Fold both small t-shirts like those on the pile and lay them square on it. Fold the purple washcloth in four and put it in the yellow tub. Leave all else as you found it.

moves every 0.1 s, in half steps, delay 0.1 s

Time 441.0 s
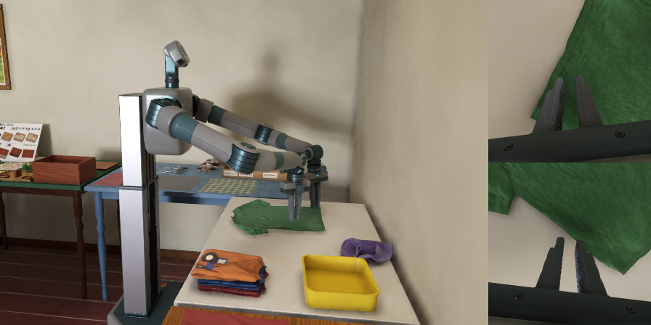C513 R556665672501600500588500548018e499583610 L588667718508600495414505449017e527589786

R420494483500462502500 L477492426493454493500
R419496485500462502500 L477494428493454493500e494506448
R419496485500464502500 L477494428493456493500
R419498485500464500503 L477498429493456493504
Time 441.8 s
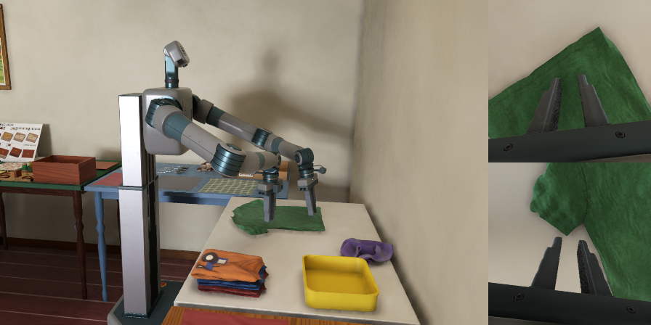C513 R529664666501600500558499582025e487581594 L581666693520598495453505412026e524592770

R422502494500464502500 L478502450495466495500
R422504494500464500500 L479502456495470495500
R423504498500464500500 L482502463497474495500
R423508500500466502503 L482502471497478495500
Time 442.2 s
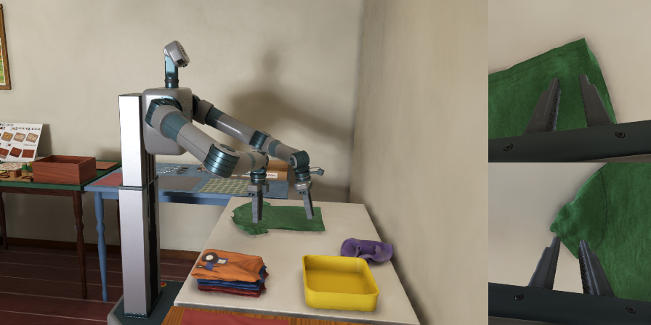C513 R516665665501600500539500592029e481581589 L578666684523597496472503404030e522594762

R428510507500466502500 L485502477497484495500
R434512510500468502500 L488500486498488498500
R454508511500478500500 L493500493
hold
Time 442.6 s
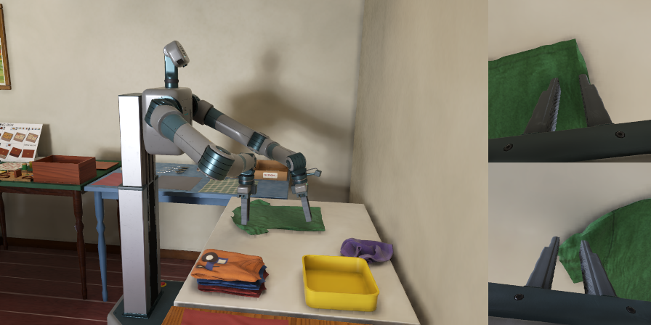C513 R503667665500600500519500598032e477582586 L575667679526597497483502401030e520596757

hold
hold
hold
R498498502
L497496504
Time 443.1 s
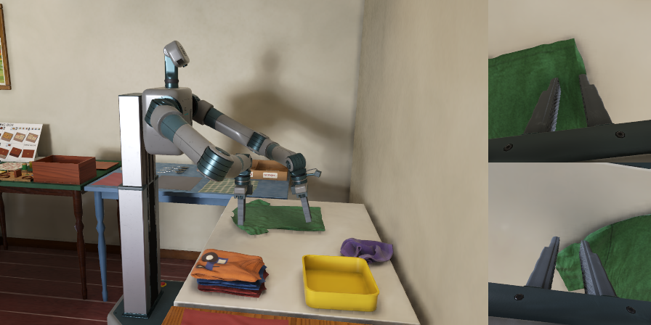C513 R500667666500600500514500599032e477583586 L575667678526597498484502401030e519596756

L497496506
R497500504
hold
hold
R500498502
